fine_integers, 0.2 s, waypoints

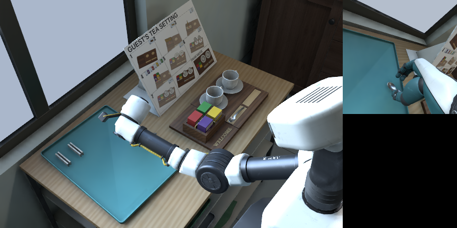R 702 -132 61, 0 0 -100, 83 -56 0, 32, tips 15 23 124, 24 70 125, 6 70 125, -10 41 66, -21 39 60. Base. Camera 0 431 1061, 46 -51 -72, -75 -66 -1
70224,-13180,6075,27746,14714,-29,3202,1492,2312,12425,2364,7036,12540,619,6992,12496,-974,4054,6568,-2101,3902,5954,0,0,0

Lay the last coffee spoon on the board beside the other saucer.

70261,-13182,6090,27740,14736,-19,3189,1491,2321,12426,2419,6982,12546,617,6997,12493,-977,4058,6542,-2119,3946,5913,-1,-7,-1
